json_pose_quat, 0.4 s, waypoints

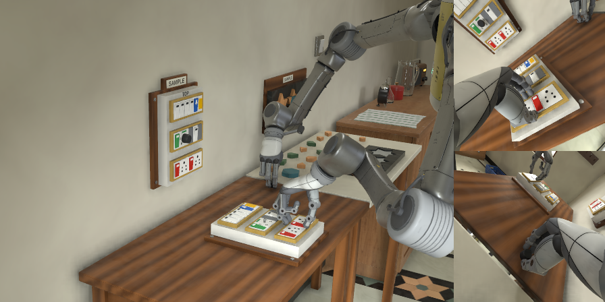R 563 -297 16, 0 0 -100, 0 100 0, 21, tips 15 30 134, 26 67 136, 7 67 135, -11 43 71. L 426 108 69, 0 0 -100, -97 25 0, 36, tips 14 -25 133, 25 -78 135, 7 -78 135, -11 -44 71. Camera 269 1413 647, 25 -92 -29, -96 -26 2
{"right": {"position": [0.563, -0.297, 0.016], "rotation": [0.001, -0.002, -1.000, 0.000], "gripper": 0.021, "thumb": [0.015, 0.030, 0.134], "index": [0.026, 0.067, 0.136], "middle": [0.007, 0.067, 0.135], "ring": [-0.011, 0.043, 0.071]}, "left": {"position": [0.426, 0.108, 0.069], "rotation": [0.000, 0.611, -0.791, 0.000], "gripper": 0.036, "thumb": [0.014, -0.025, 0.133], "index": [0.025, -0.078, 0.135], "middle": [0.007, -0.078, 0.135], "ring": [-0.011, -0.044, 0.071]}}

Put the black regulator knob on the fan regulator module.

{"right": {"position": [0.563, -0.297, 0.018], "gripper": 0.004, "thumb": [0.016, 0.036, 0.133], "index": [0.025, 0.061, 0.135], "middle": [0.007, 0.062, 0.135]}, "left": {"position": [0.425, 0.108, 0.050], "rotation": [0.000, 0.612, -0.791, 0.000], "gripper": 0.044, "thumb": [0.014, -0.020, 0.134], "index": [0.026, -0.081, 0.136], "middle": [0.007, -0.080, 0.135]}}
